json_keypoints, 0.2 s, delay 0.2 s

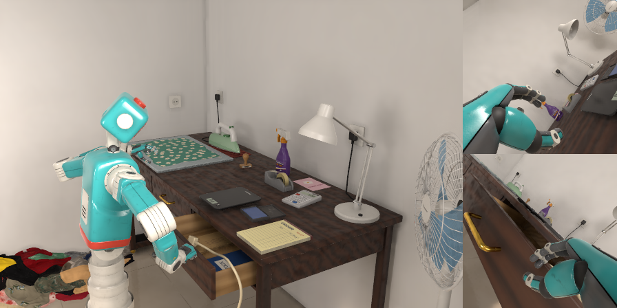R 221 -179 106, 32 46 -83, 77 39 51, 13, tips 10 20 82, 16 43 83, 4 42 83, -6 27 43, -14 26 39. L 289 300 316, 67 -32 -67, -61 28 -74, 37, tips 10 -8 82, 15 -54 83, 4 -54 83, -6 -27 44, -14 -26 39. Camera -281 -1344 832, 48 83 -28, 87 -50 0
{"right": {"points": [182.8, -233.4, 205.2, 208.8, -185.0, 97.3, 233.8, -172.4, 113.9], "thumb": [9.5, 19.8, 82.0], "index": [15.5, 42.6, 83.3], "middle": [4.3, 42.0, 82.8], "ring": [-6.3, 26.7, 43.2], "little": [-13.5, 25.8, 39.2]}, "left": {"points": [208.2, 338.4, 396.6, 271.8, 308.2, 295.4, 306.1, 292.4, 337.5], "thumb": [9.6, -7.5, 81.7], "index": [15.4, -54.0, 82.5], "middle": [4.1, -53.9, 82.7], "ring": [-6.3, -26.6, 43.5], "little": [-14.3, -26.2, 39.3]}}

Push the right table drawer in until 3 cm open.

{"right": {"points": [194.5, -233.2, 166.3, 220.8, -184.9, 58.4, 246.1, -172.2, 75.3], "thumb": [9.5, 19.6, 82.0], "index": [15.6, 42.8, 83.3], "middle": [4.3, 42.1, 82.9], "ring": [-6.3, 26.7, 42.9], "little": [-14.2, 25.8, 39.5]}, "left": {"points": [208.6, 338.3, 396.5, 272.1, 308.2, 295.1, 306.6, 292.3, 337.5], "thumb": [9.5, -7.5, 81.7], "index": [15.4, -54.5, 82.7], "middle": [4.1, -53.8, 82.9], "ring": [-7.0, -26.6, 43.6], "little": [-14.3, -26.2, 39.4]}}
